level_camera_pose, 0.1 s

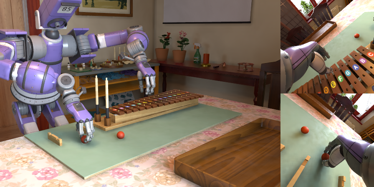R -212 415 1029, 0 100 0, 68 0 -73, 26, tips 15 25 125, 24 66 126, 6 66 126, -10 40 66. L 24 295 1312, -1 100 0, -56 0 83, 36, tips 15 -22 125, 24 -73 126, 6 -72 125, -10 -40 66. Base. Camera 448, 0 23 97, 100 0 0
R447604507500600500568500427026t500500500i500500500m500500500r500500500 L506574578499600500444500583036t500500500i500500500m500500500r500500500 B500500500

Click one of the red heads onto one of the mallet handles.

R447604507500600500568500427012t501503499i499498499m500498500r500499500 L506574578499600500444500583035
